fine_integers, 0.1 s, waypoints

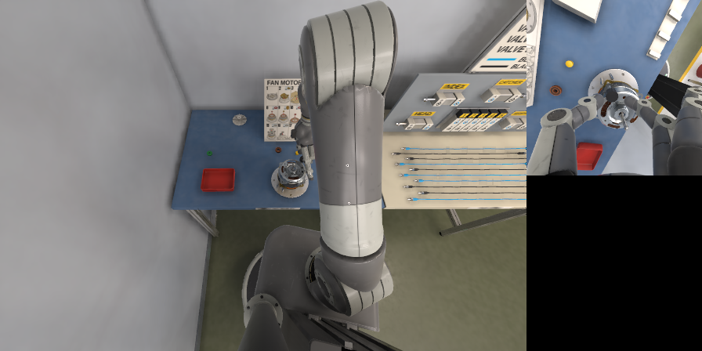R 506 106 160, -14 -8 -99, -84 -52 16, 34, tips 0 -30 176, 30 120 161, 0 28 179, -30 120 161. Base. Camera 3 171 873, 46 10 -88, 21 -98 0
50603,10584,15952,26197,-14568,-1232,3415,0,-2973,17565,3034,12039,16081,0,2772,17858,-3034,11970,16140,0,0,0

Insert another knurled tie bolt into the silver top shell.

50588,10571,15943,26205,-14549,-1249,3541,0,-3012,17564,3034,12264,15844,0,2785,17852,-3034,12270,15840,-7,1,0
